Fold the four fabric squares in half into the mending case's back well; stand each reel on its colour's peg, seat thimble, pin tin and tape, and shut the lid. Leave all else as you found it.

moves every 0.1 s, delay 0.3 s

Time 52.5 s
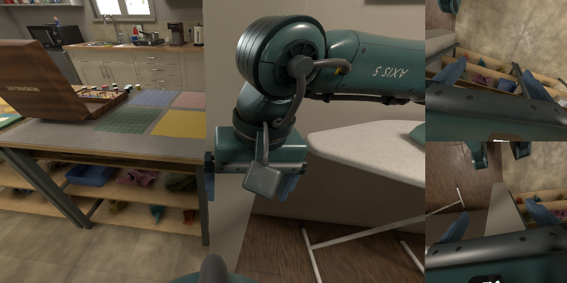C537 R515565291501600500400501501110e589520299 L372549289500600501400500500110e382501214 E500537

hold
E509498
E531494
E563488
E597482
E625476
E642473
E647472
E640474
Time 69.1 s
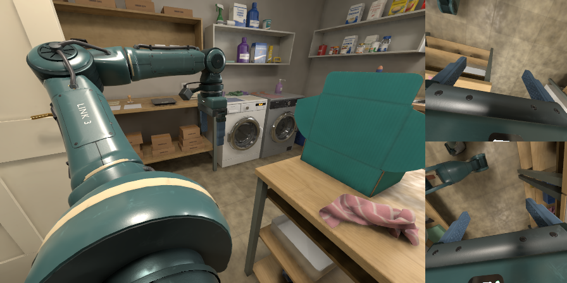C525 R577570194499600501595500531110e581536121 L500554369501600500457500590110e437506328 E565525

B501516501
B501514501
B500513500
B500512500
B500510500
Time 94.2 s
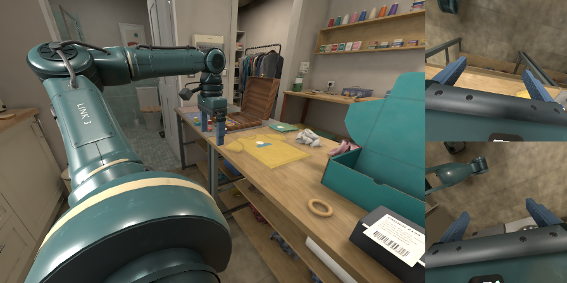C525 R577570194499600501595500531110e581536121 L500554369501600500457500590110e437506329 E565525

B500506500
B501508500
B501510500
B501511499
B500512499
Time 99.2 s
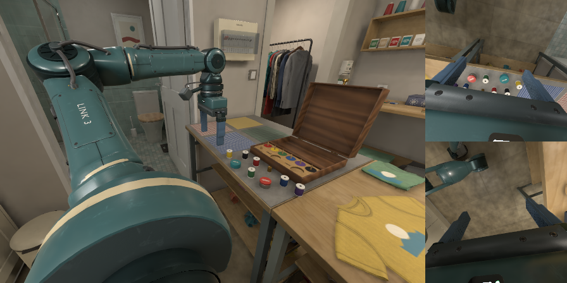C525 R577570194499600501595500531110e582536119 L500554369501600500457500590110e438506326 E565525

B502541499
B502540499
B502539500
B502539500
B502539500
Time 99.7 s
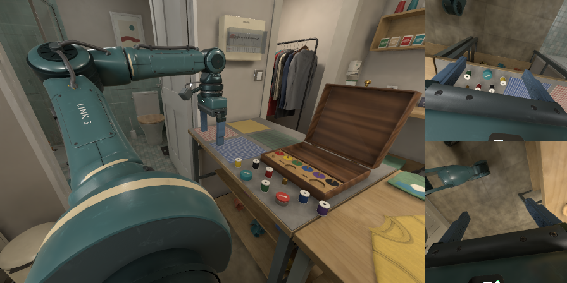C525 R577570194499600501595500531110e582536119 L500554369501600500457500590110e438506326 E565525

B502538499
B502537499
B502536499
B502536500
B502535500
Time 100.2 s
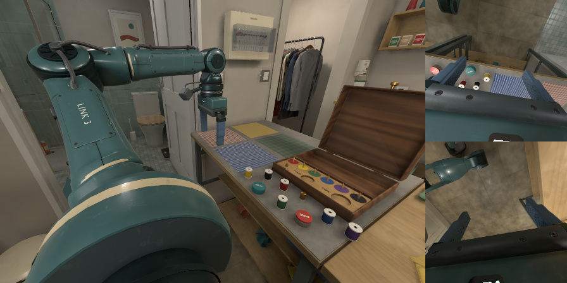C525 R577570194499600501595500531110e581536119 L500554369501600500457500590110e438506327 E565525

B502534500
B502533500
B501532500
B501531499
B501530499
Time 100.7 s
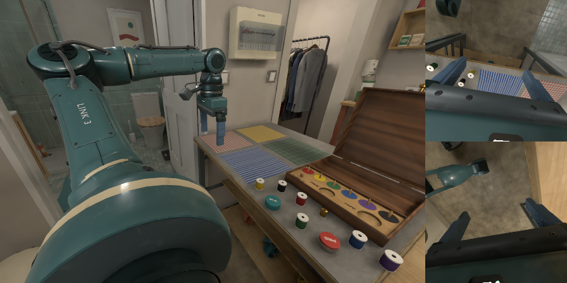C525 R577570194499600501595500531110e581536121 L500554369501600500457500590110e437506328 E565525

B502529500
B502528500
B502527500
B501526500
B501524500
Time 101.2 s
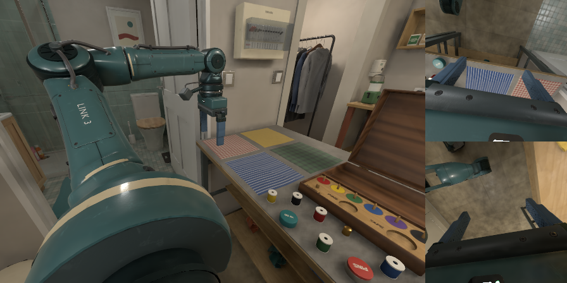C525 R577570194499600501595500531110e581536121 L500554369501600500457500590110e437506328 E565525

B501523499
B501522499
B501521500
B501520500
B501518500
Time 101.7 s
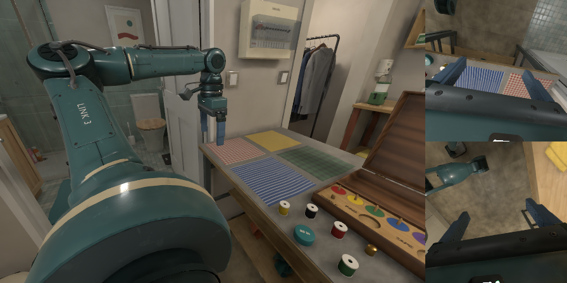C525 R577570194499600501595500531110e581536120 L500554369501600500457500590110e437506327 E565525

B501517500
B501516500
B501514500
B500512500
B500511500
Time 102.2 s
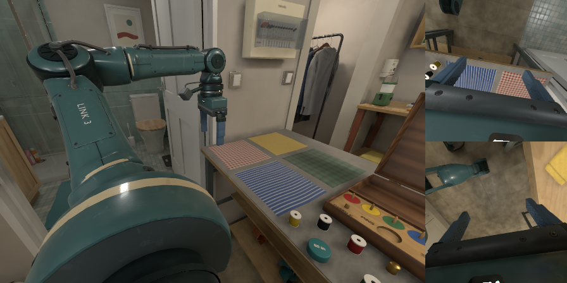C525 R577570194499600501595500531110e581536120 L500554369501600500457500590110e437506328 E565525

B500510500
B501509500
B501508500
B500506500
B500504500
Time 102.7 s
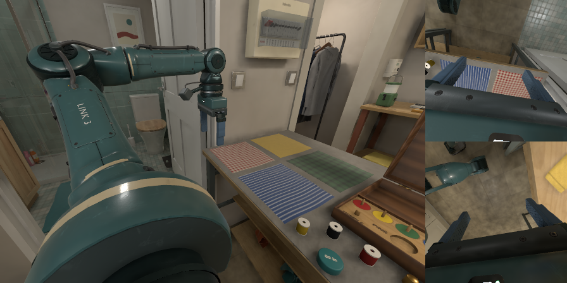C525 R577570194499600501595500531110e581536121 L500554369501600500457500590110e437506328 E565525

B500503500
hold
hold
hold
hold
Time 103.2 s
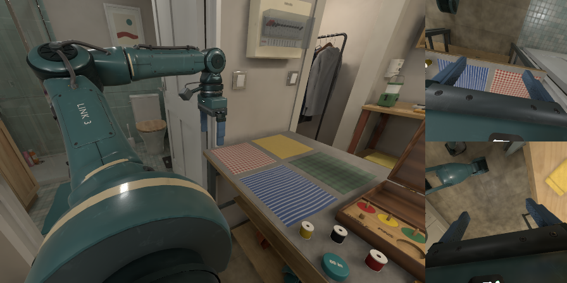C525 R577570194499600501595500531110e581536121 L500554369501600500457500590110e437506329 E565525

hold
E496501
E479505
E449513
E414521
E384528
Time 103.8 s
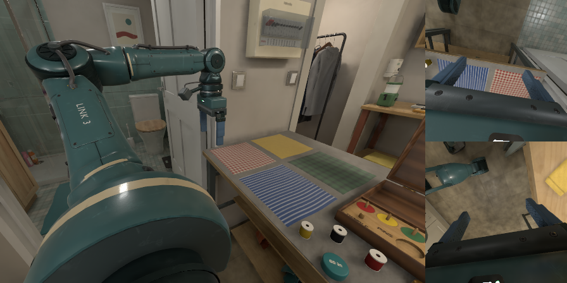C525 R577570194499600501595500531110e581536121 L500554369501600500457500590110e437506328 E565525

E367532
E365533
E379530
E406523
E442514
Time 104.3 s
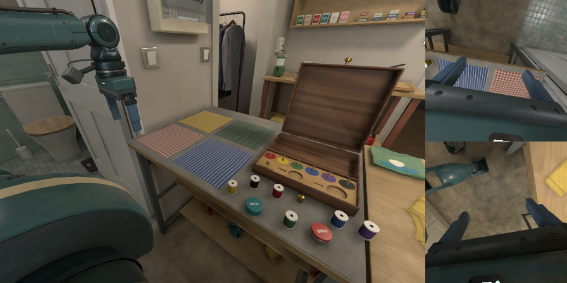C532 R583567236499600500568500574110e623533175 L430551351501600500418500557110e395503284 E535532

hold
hold
hold
hold
hold
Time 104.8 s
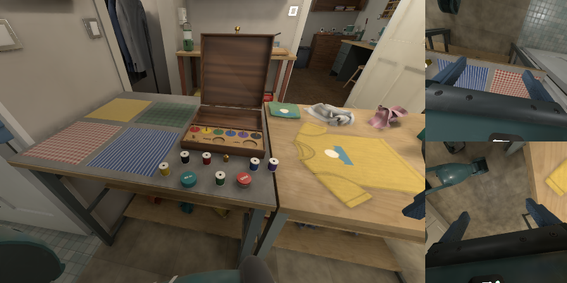C538 R573565268499600500533500594110e634531227 L387549314500600501402500521110e381501239 E512538

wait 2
B501504501
B503510502
B506517503
B508523504
B509529505
B510533506
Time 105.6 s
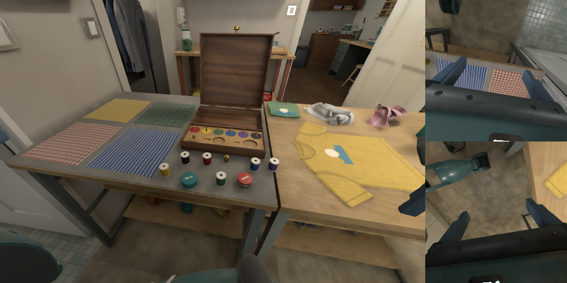C538 R573565269499600500533500594110e634531227 L387549314500600501402500520110e382501238 E512538

B511535506
B511534506
B510532506
B509530506
B508526505
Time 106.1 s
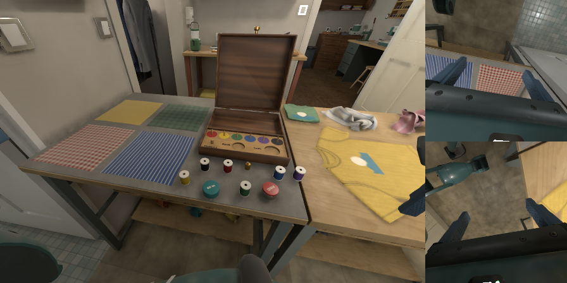C538 R573565269499600500533500594110e635531227 L387549314500600501402500520110e383501238 E512538

B506520504
B504513503
B502506501
hold
hold
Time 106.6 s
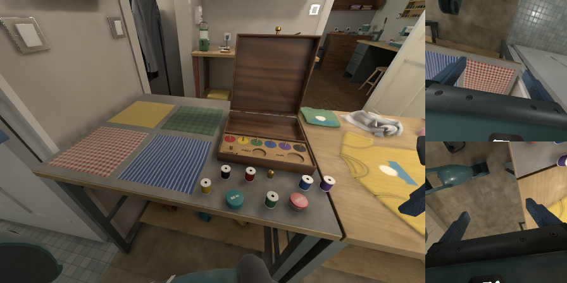C538 R573565269499600500533501594110e635531227 L387549314500600501402500520110e382501238 E512538

hold
hold
hold
L500501500
L499504500500501499500
L497509500500503497500e493511500
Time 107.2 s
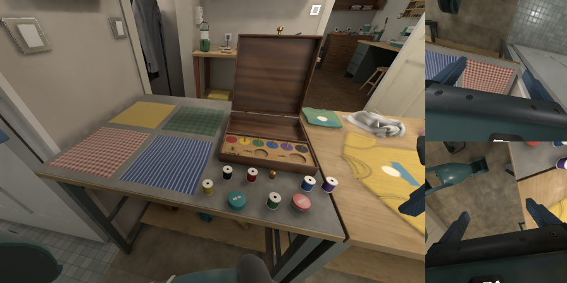C538 R573565269499600500533500594110e634531228 L387549314500600501402500520110e381501238 E512538

L496515501500504495500e488519501
L497521502501506493500e485526502
L499526504501509492500e484531504
L503530507501511491500e484535509
L508534511501514490500e484539514
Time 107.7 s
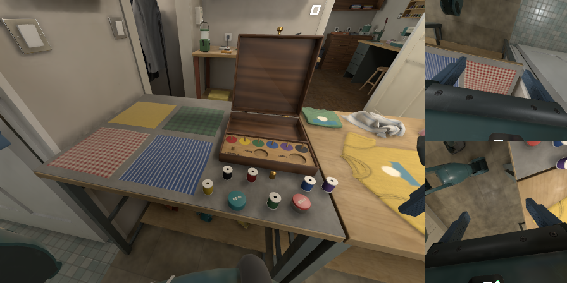C538 R573565269499600500533500594110e634531228 L386554314506600501403505525110e379505239 E512538

L514536515501517490500e486542520
L522537519501520491500e489543526
L529534523502523493500e493543533
L536530526503525494500e498537539
L542525529504527495500e503531543
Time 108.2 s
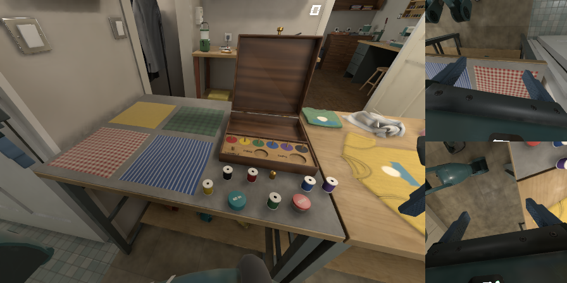C538 R573565269499600500533500594110e634530228 L390571319523597499415521548110e370524244 E512538

L546519530505529498500e509526547
Re499499500 L548511530506531500500e513518549
L548505528507531503500e516510548
L547498528508531505500e520501548
Re500500499 L543495525507528507500e522494544
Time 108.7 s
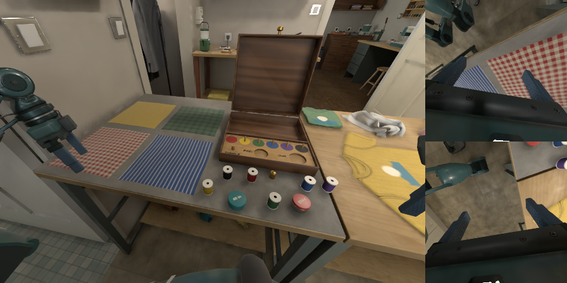C538 R573565269499600500533500594110e634531228 L411585334529595492450522584110e371543265 E512538

L537491522507525508500e523490537
L532489518507523508500e522487531
L527488515507520508500e519484524
L521489513506516508500e517484519
L516490510505512506500e514489515
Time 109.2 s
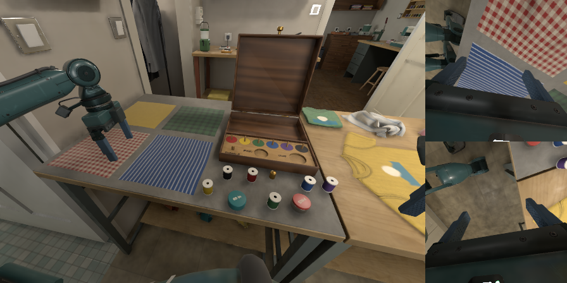C538 R573565269499600500533500594110e634530228 L433582347513599493497508600110e382543289 E512538

L510493507503508504500e510493510
L505496503502504503500e505494504
hold
L501499500
hold
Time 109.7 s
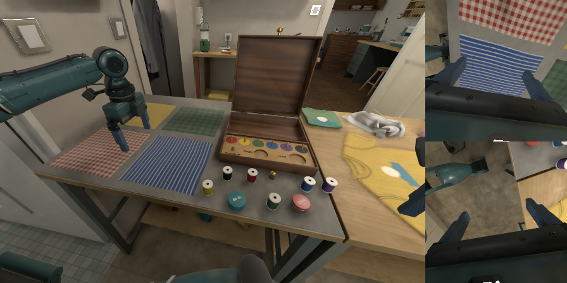C538 R573565269499600500533500594110e634530228 L442578352501600499521500598110e390537299 E512538

hold
R497500503500503500500
R494500506500507499500 L500501500
R492500508500509499500
R491500508500510500496 L500502500500500500496
R491500508500511500500 L500502500
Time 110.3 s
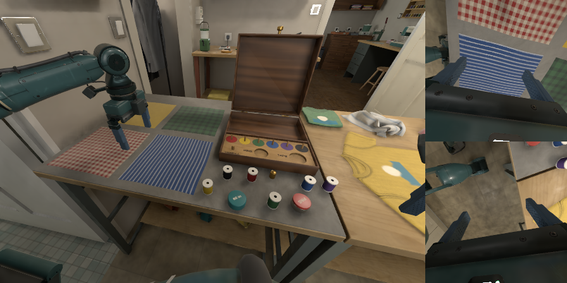C538 R572565269499600500534500594110e633530229 L443577352500600500521500598110e391535299 E512538

R490500509500511500500
R489500510500512500500 L500502501
R489500510500512500496 L500502501500500500497
R488500511500513500500 L500502501
R487501512500514501500 L500502500
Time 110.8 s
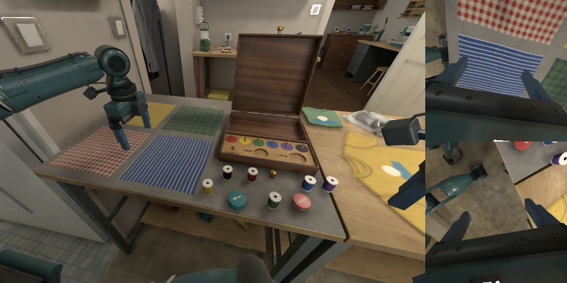C538 R568565274500600500551500586106e631526236 L443578352500600500521500598106e391535299 E512538

R486501512500514501500 L500502500
R486500512501514500496 L500502500500500500496
R485500513501515500500 L500502501
R485500514500516500500 L500502501
R485501514500516500500 L500502500
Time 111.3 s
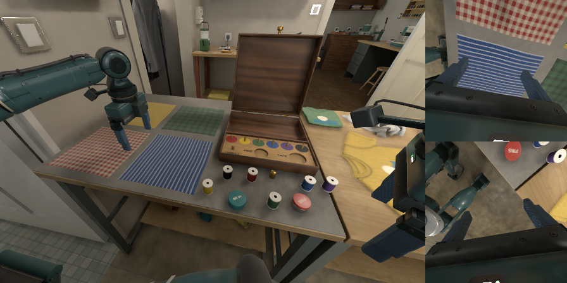C538 R561565280500600499571501571102e628522245 L443579352500600500521500598103e391536299 E512538

R484501514500516500495 L500502500500500500496
R483501515500517501500 L500503500
R483501515500517501500e485489517
R483501515500517500500 L500502501
R482501516500518500496 L500502501500500500496
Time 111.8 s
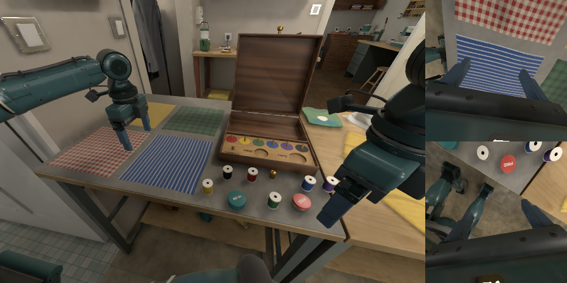C538 R553565287500600500588500548093e622517256 L443580352500600500521500598095e391536299 E512538

R482501516500518500500 L500503501
R482501517500518500497 L501503500
R481501517501518500500 L500503500
R481502517500519501500 L500503500500500499495
R481502516500519501500 L500502501
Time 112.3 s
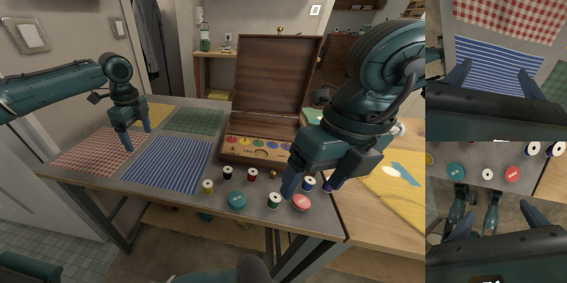C538 R544566295500600499599500517089e613513265 L443582353500600500521500598091e391537300 E512538

R481502517500519500495 L500502501
R480502517500518500500 L500502501
R480502517500518500500 L500503500500500501496
R480502517500519500500e478492511 L500503500
R480502518500519500495 L500503500500501500497
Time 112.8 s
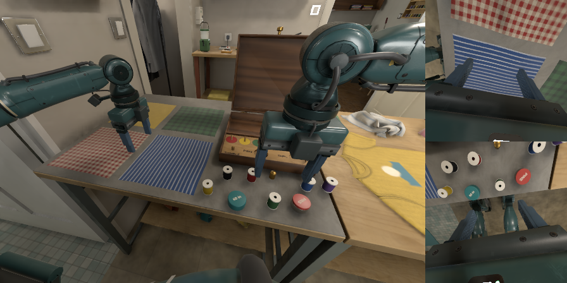C538 R535567303500600500599500486082e603509274 L443583353500600500521500598086e390537300 E512538

R480502518500518500500 L500502501
R480502517500518501497 L500502501
R479502518500519501500 L501502501
R478503519500519500497 L500503500500500500496
R478504519500518500500 L500503500
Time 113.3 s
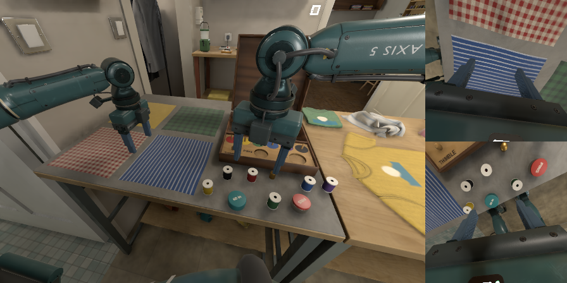C538 R523569313501600499587499450076e591506280 L443584353500600500522500598079e391538300 E512538

R478504519501517500497 L500503500
R478504520501517500500 L500502501
R477505520500517500497 L500502501500500500496
R478506519500517500500 L500503501
R479506518500517500500
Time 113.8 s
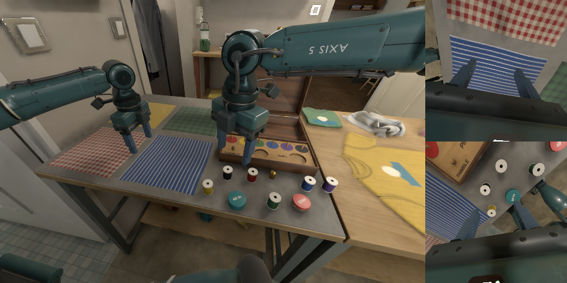C538 R512570323500600500565500424067e577507286 L443586353500600500522500598075e391538300 E512538

R480506517500516500500 L500502500
R481507516500516500497 L500502500500500500496
R483508515500516500500 L500503500
R485508514500515501500 L500502500
R487508512501514500500 L500502500
